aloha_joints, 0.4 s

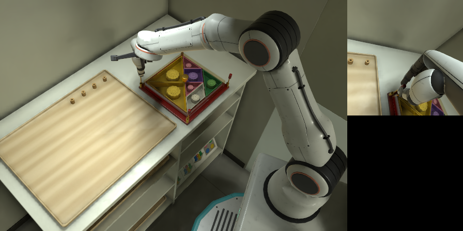R joints 18 33 96 -62 34 73, 699 -288 110, 2 -3 -100, 55 -84 4, 0, tips 22 54 176, 23 82 178, 9 63 89, -15 60 80, -31 59 72. Torso joints 530. Base. Camera 277 496 1044, 19 -55 -81, -92 -38 4
[0.321, 0.582, 1.670, -1.084, 0.591, 1.269, 0.00, 0.022, 0.054, 0.176, 0.023, 0.082, 0.178, 0.009, 0.063, 0.089, -0.015, 0.060, 0.080, -0.031, 0.059, 0.072, 0.530, 0.000, 0.000, 0.000]

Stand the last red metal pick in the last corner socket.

[0.312, 0.594, 1.697, -1.191, 0.569, 1.397, 0.00, 0.022, 0.062, 0.174, 0.024, 0.074, 0.175, 0.009, 0.063, 0.089, -0.015, 0.060, 0.079, -0.030, 0.059, 0.072, 0.530, 0.000, 0.000, 0.000]
